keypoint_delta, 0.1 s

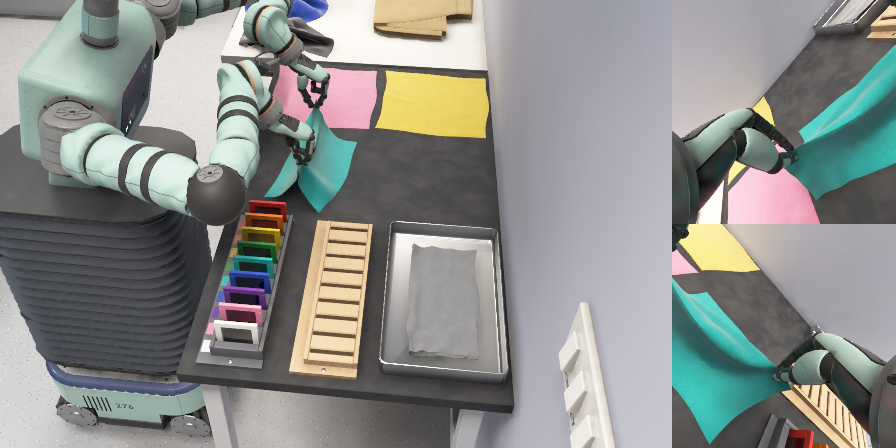R -75 871 1078, 0 100 0, 99 0 -10, 0, tips 13 41 104, 14 52 105, 6 38 53. L -49 874 1276, 0 100 0, -100 0 10, 0, tips 13 -32 104, 14 -45 104, 6 -38 53. Base. Camera 973, 0 70 72, 100 0 0

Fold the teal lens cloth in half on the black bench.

R510479499496499501505499500t501510496i500491497m500500500 L508478499500499501500499501t500492497i501507498m500500500 B500500500
